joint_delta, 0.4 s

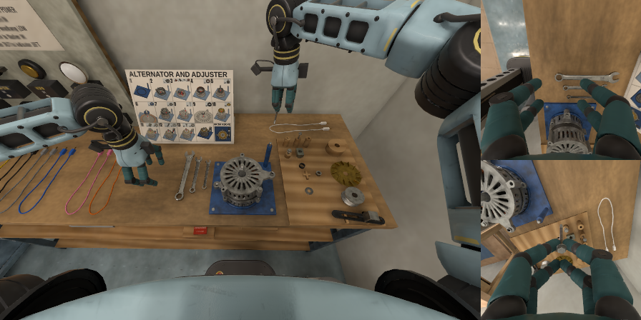R joints 116 15 -116 63 -65 94 -118, 555 -132 256, -5 -17 -98, 94 -34 1, 1, tips 19 -8 130, 19 10 130, -19 4 131, -19 -8 130. L joints 108 73 -108 128 -86 86 54, 379 260 164, 0 0 -100, 100 0 0, 55, tips 19 35 132, 19 -36 131, -19 -35 131, -19 35 131. Torso joints 739. Base. Head 0 54. Camera 127 1 577, 58 0 -81, 0 -100 0

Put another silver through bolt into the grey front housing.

R520490520590488469389499t500504499i500493497m500493497r500506497 L500500500500500500500499t500501500i500500500m500500500r500500500 B500500500 E500500
